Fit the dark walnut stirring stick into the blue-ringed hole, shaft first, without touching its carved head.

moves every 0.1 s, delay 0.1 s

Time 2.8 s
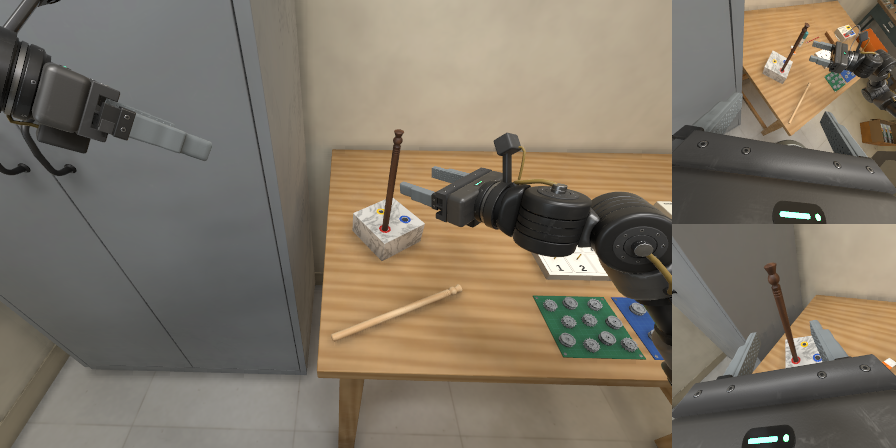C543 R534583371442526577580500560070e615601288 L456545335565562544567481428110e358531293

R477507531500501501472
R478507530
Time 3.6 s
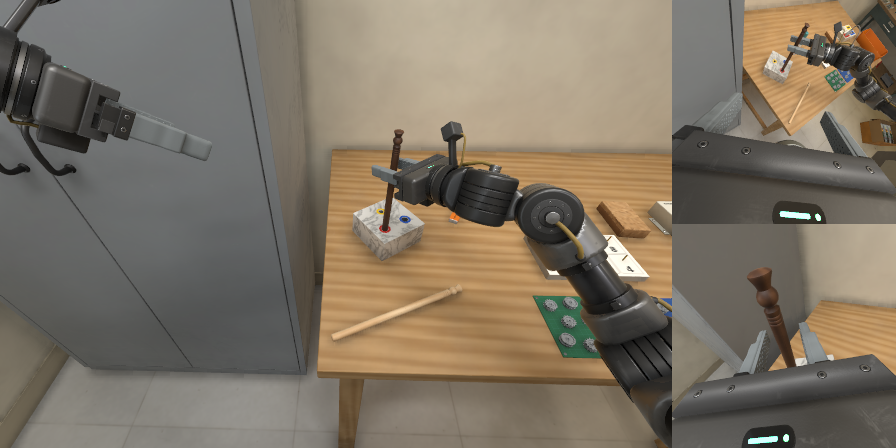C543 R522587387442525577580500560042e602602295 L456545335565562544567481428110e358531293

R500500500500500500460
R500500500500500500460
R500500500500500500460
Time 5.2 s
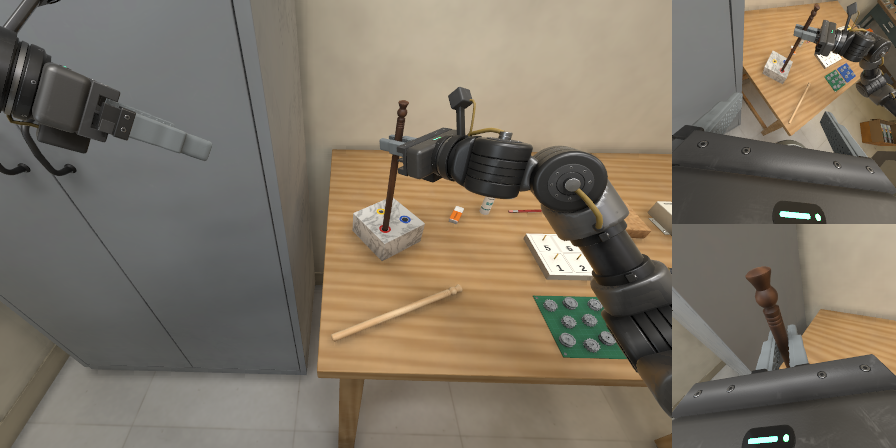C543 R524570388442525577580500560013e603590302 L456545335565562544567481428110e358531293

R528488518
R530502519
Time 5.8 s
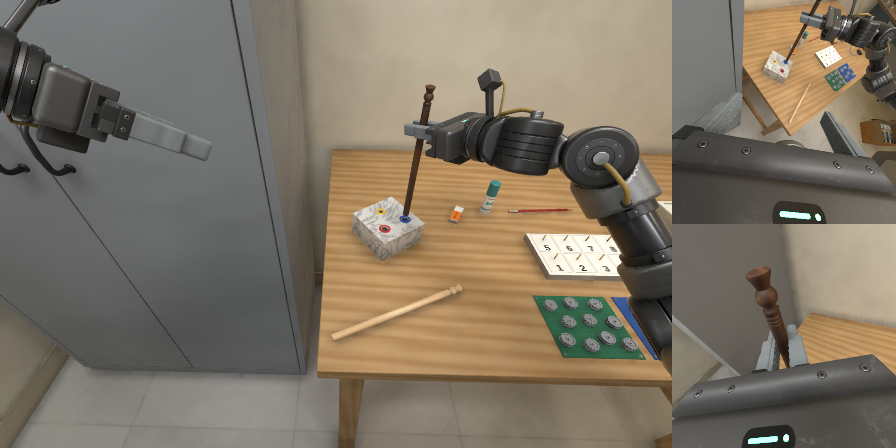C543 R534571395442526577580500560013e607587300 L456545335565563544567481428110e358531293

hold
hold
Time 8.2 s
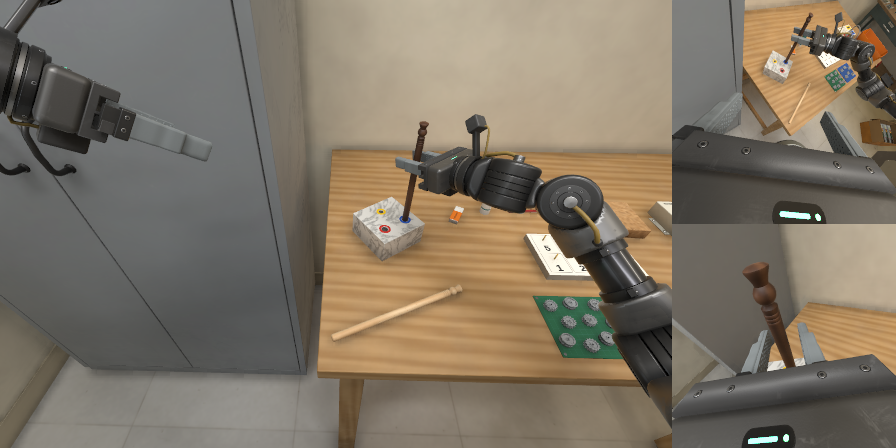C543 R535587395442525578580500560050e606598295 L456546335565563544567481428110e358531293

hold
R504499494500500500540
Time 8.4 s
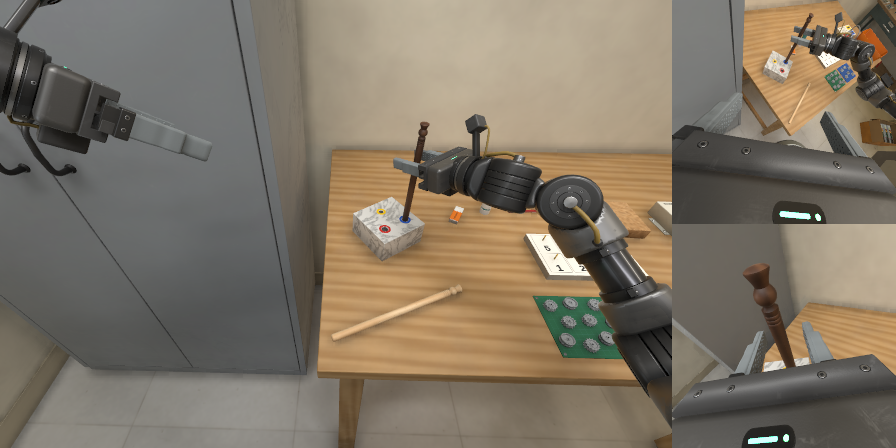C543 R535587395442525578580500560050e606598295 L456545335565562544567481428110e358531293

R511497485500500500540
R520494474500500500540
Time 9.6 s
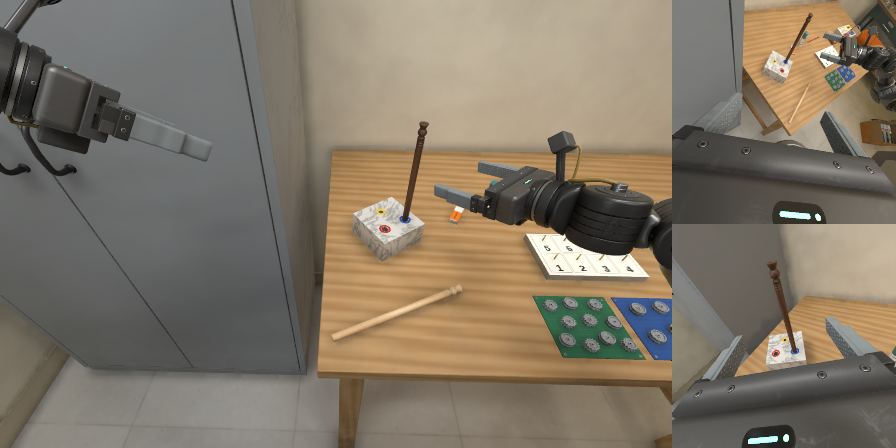C543 R554581370442525577580500560110e629598277 L456545335565562544567481428110e358531293

hold
hold
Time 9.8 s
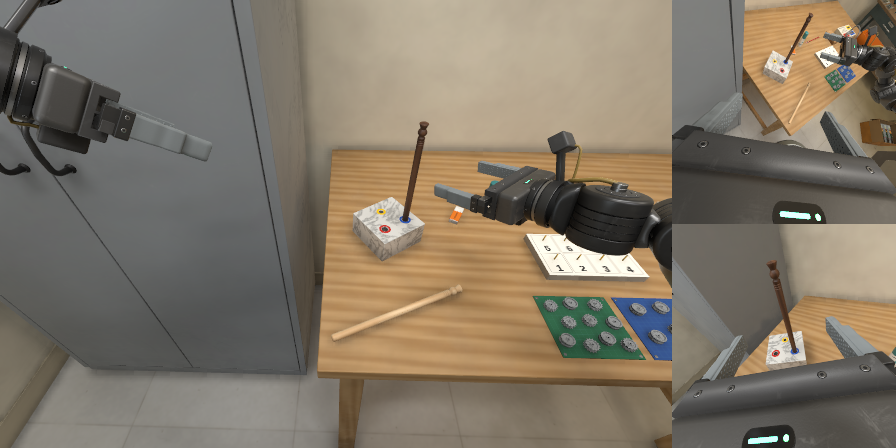C543 R554581370442525577580500560110e629598277 L456545335565562544567481428110e358531293

hold
hold
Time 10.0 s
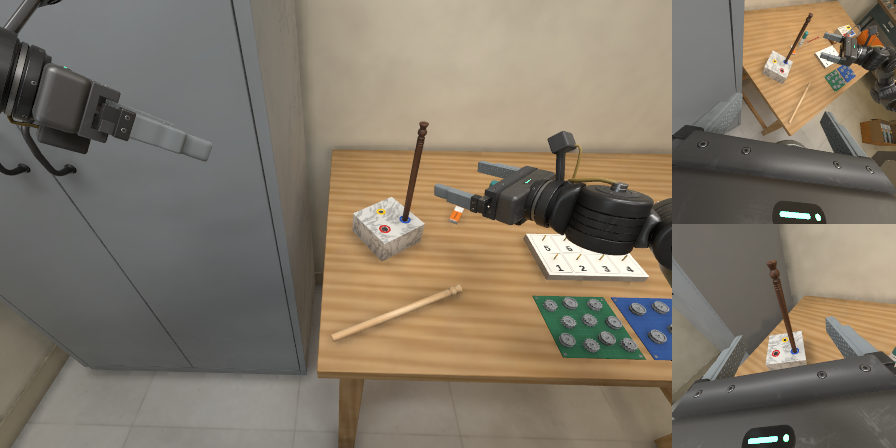C543 R554581370442525577580500560110e629598277 L456545335565562544567481428110e358531293

hold
hold
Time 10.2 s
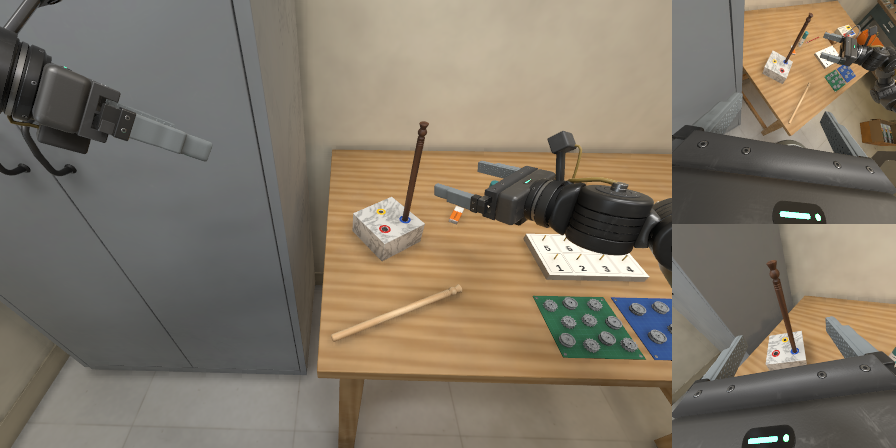C543 R554581370442525577580500560110e629598277 L456545335565562544567481428110e358531293

done
